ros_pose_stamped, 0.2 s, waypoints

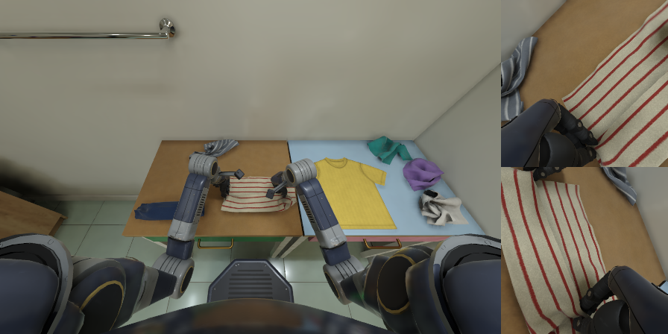R 418 -132 815, -18 -28 -94, 80 51 -31, 0, tips 15 38 125, 24 48 125, 7 50 127, -10 43 56, -22 42 51. L 419 109 812, -37 1 -93, -92 15 37, 0, tips 17 -42 125, 24 -50 126, 6 -44 124, -10 -43 56, -22 -42 51. Base. Head 0 54. Camera 106 0 1448, 58 0 -82, 0 -100 0
right_pose: {position: {x: 0.4183, y: -0.1321, z: 0.8151}, orientation: {x: -0.464, y: -0.869, z: 0.168, w: 0.014}}
right_gripper: {position: 0.0000}
right_thumb: {thumb_x: 0.0147, thumb_y: 0.0385, thumb_z: 0.1251}
right_index: {index_x: 0.0238, index_y: 0.0481, index_z: 0.1250}
right_middle: {middle_x: 0.0074, middle_y: 0.0501, middle_z: 0.1265}
right_ring: {ring_x: -0.0104, ring_y: 0.0426, ring_z: 0.0559}
right_little: {little_x: -0.0220, little_y: 0.0419, little_z: 0.0512}
left_pose: {position: {x: 0.4190, y: 0.1086, z: 0.8123}, orientation: {x: 0.641, y: -0.743, z: -0.127, w: 0.142}}
left_gripper: {position: 0.0000}
left_thumb: {thumb_x: 0.0166, thumb_y: -0.0417, thumb_z: 0.1245}
left_index: {index_x: 0.0245, index_y: -0.0503, index_z: 0.1257}
left_middle: {middle_x: 0.0063, middle_y: -0.0443, middle_z: 0.1242}
left_ring: {ring_x: -0.0105, ring_y: -0.0431, ring_z: 0.0558}
left_little: {little_x: -0.0219, little_y: -0.0420, little_z: 0.0508}
base: {forward: 0.0000, left: 0.0000, turn_left: 0.000}
head: {pan: 0.002, tilt: 0.951}

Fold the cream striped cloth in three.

right_pose: {position: {x: 0.4183, y: -0.1321, z: 0.8111}, orientation: {x: -0.464, y: -0.869, z: 0.168, w: 0.014}}
right_thumb: {thumb_x: 0.0159, thumb_y: 0.0521, thumb_z: 0.1207}
right_index: {index_x: 0.0217, index_y: 0.0442, index_z: 0.1232}
right_middle: {middle_x: 0.0060, middle_y: 0.0427, middle_z: 0.1229}
right_ring: {ring_x: -0.0106, ring_y: 0.0428, ring_z: 0.0555}
right_little: {little_x: -0.0214, little_y: 0.0413, little_z: 0.0515}
left_pose: {position: {x: 0.4190, y: 0.1086, z: 0.8103}, orientation: {x: 0.641, y: -0.745, z: -0.123, w: 0.139}}
left_thumb: {thumb_x: 0.0157, thumb_y: -0.0525, thumb_z: 0.1199}
left_index: {index_x: 0.0219, index_y: -0.0427, index_z: 0.1236}
left_middle: {middle_x: 0.0059, middle_y: -0.0419, middle_z: 0.1229}
left_ring: {ring_x: -0.0107, ring_y: -0.0434, ring_z: 0.0555}
left_little: {little_x: -0.0212, little_y: -0.0412, little_z: 0.0515}
base: {forward: 0.0000, left: -0.0009, turn_left: 0.000}
head: {pan: -0.001, tilt: 0.951}
